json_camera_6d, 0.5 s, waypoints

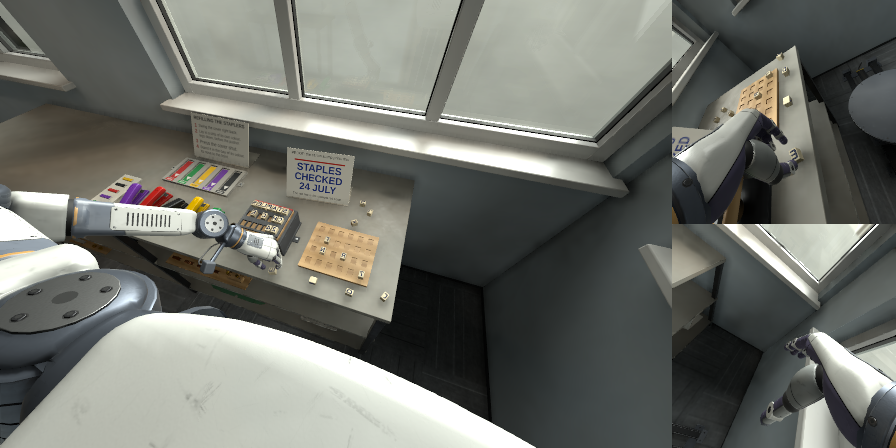R 548 204 310, 0 60 80, 38 -74 56, 96, tips 15 -12 123, 21 106 124, 4 106 125, -13 107 122, -28 104 102. L -203 130 689, 0 60 80, -100 1 0, 16, tips 15 -25 125, 15 -69 125, 7 -43 74, -10 -40 66, -21 -39 60. Base. Head 22 53. Camera 675, 0 -60 -80
{"right": {"position": [0.548, 0.204, 0.310], "rotation": [-0.927, -0.301, 0.226, 0.376, -0.741, 0.557], "gripper": 0.096, "thumb": [0.015, -0.012, 0.123], "index": [0.021, 0.106, 0.124], "middle": [0.004, 0.106, 0.125], "ring": [-0.013, 0.107, 0.122], "little": [-0.028, 0.104, 0.102]}, "left": {"position": [-0.203, 0.130, 0.689], "rotation": [0.007, 0.799, -0.601, -1.000, 0.006, -0.004], "gripper": 0.016, "thumb": [0.015, -0.025, 0.125], "index": [0.015, -0.069, 0.125], "middle": [0.007, -0.043, 0.074], "ring": [-0.010, -0.040, 0.066], "little": [-0.021, -0.039, 0.060]}, "base": [0.000, 0.000, 0.000], "head": [0.386, 0.926]}

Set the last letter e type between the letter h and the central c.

{"right": {"position": [0.548, 0.204, 0.310], "rotation": [-0.927, -0.301, 0.226, 0.376, -0.741, 0.557], "gripper": 0.096, "thumb": [0.015, -0.012, 0.123], "index": [0.021, 0.106, 0.124], "middle": [0.004, 0.106, 0.125], "ring": [-0.013, 0.107, 0.122], "little": [-0.028, 0.104, 0.102]}, "left": {"position": [-0.202, 0.144, 0.709], "rotation": [0.016, 0.800, -0.600, -1.000, 0.013, -0.010], "gripper": 0.016, "thumb": [0.015, -0.024, 0.125], "index": [0.015, -0.069, 0.125], "middle": [0.007, -0.043, 0.074], "ring": [-0.010, -0.040, 0.066], "little": [-0.021, -0.039, 0.059]}, "base": [0.000, 0.000, 0.000], "head": [0.386, 0.926]}
